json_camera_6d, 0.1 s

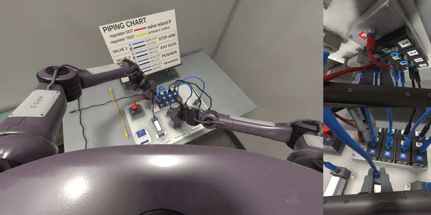R 56 14 729, -45 -15 88, 77 -56 30, 11. L -17 -53 758, 60 56 58, 35 -83 44, 11. Base. Head 0 62. Camera 1565, 0 -47 -88
{"right": {"position": [0.056, 0.014, 0.729], "rotation": [-0.452, -0.812, -0.368, 0.772, -0.563, 0.295], "gripper": 0.011}, "left": {"position": [-0.017, -0.053, 0.758], "rotation": [-0.724, 0.063, 0.687, 0.348, -0.826, 0.443], "gripper": 0.011}, "base": [0.000, 0.000, 0.000], "head": [0.001, 1.081]}

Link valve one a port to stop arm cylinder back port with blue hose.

{"right": {"position": [0.055, 0.015, 0.728], "rotation": [-0.451, -0.813, -0.369, 0.772, -0.563, 0.296], "gripper": 0.024}, "left": {"position": [-0.017, -0.053, 0.759], "rotation": [-0.719, 0.061, 0.692, 0.348, -0.831, 0.434], "gripper": 0.024}, "base": [0.000, 0.000, 0.000], "head": [-0.001, 1.082]}
